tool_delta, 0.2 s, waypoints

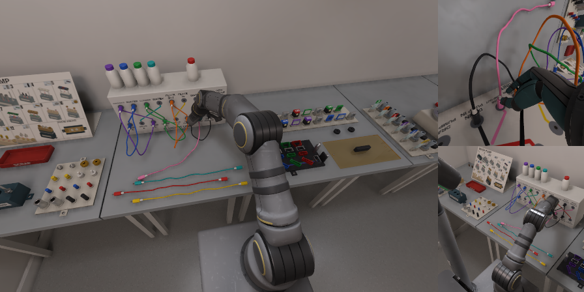R -101 586 631, 12 69 72, -82 47 -32, 6, tips 13 26 104, 13 52 105, 6 37 61. Base. Head -10 51. Camera 675, 0 78 63, 100 0 0

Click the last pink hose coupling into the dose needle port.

R508485470500496517505t500497500i499504499m500500501 B500500500
